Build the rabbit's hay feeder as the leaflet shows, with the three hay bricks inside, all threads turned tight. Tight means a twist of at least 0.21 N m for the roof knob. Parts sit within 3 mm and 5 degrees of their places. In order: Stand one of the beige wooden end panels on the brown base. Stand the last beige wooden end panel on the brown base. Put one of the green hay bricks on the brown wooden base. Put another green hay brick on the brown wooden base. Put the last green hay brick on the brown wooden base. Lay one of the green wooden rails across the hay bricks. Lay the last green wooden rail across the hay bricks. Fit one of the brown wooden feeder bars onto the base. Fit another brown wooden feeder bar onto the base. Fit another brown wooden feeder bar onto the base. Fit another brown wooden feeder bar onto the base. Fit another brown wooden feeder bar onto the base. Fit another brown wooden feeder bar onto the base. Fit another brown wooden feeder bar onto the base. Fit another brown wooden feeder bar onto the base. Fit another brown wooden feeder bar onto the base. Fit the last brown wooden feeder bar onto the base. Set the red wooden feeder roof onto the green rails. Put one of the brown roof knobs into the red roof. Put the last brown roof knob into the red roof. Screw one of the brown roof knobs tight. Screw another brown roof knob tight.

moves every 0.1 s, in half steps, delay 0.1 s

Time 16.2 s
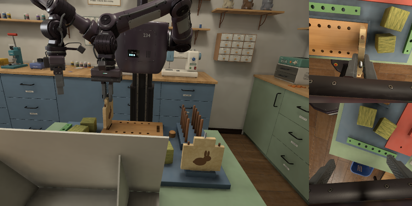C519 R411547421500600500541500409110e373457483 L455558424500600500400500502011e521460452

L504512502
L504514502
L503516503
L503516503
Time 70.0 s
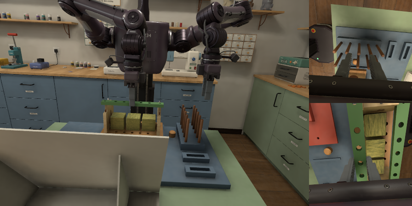C519 R481556413500600500502500600023e419465450 L552548417500600500498500400036e594465477

R497532503
R497522503
R497516503
R497516503
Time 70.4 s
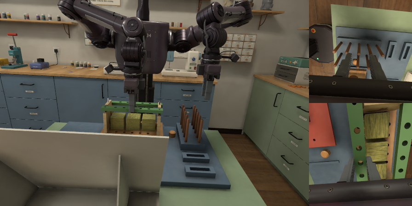C519 R481563413500600500502500600023e419469448 L552548417500600500498500400036e594465477

hold
hold
hold
R499502501500500500513 L485506489500500500490
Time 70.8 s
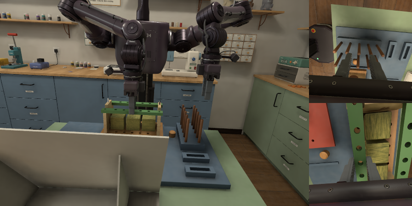C519 R481565413500600500502500600023e419470448 L552548417500600500498500400036e594465477

L470514473
R497502503 L454524458
L443530447e439496436
L443534447
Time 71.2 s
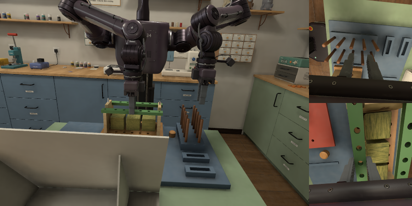C519 R481565413500600500502500600030e419470448 L544552410500600500498500400026e588465470

L448532452500500500500
L462528467
R500494503 L475520482
R498474504 L489510494
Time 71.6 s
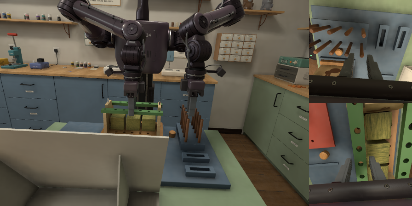C519 R481565413500600500502500600036e420470448 L534559400500600501498501400026e576466459

R491454505
R463444507e468468518
R429446508e442466526
R407458512e425476531
